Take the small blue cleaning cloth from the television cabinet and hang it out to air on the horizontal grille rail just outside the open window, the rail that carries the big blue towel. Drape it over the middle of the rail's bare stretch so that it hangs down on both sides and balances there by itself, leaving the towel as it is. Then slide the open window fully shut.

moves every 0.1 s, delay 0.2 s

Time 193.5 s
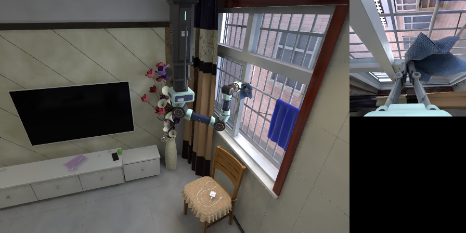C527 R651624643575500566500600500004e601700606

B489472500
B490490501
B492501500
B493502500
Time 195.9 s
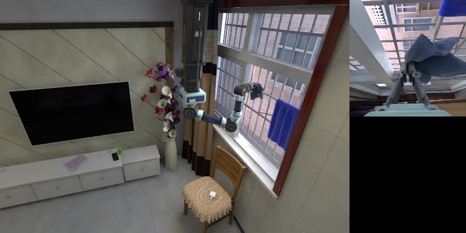C527 R671624640575500566500600500004e621700603

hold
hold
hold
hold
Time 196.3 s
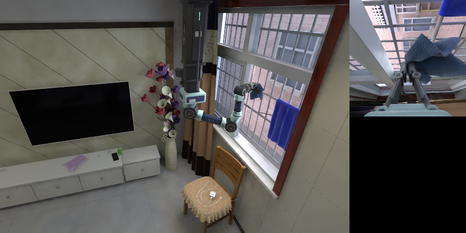C527 R671624640575500566500600500004e621700603

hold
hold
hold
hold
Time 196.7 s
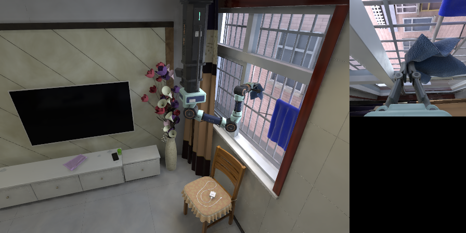C527 R671624640575500566500600500004e621700603

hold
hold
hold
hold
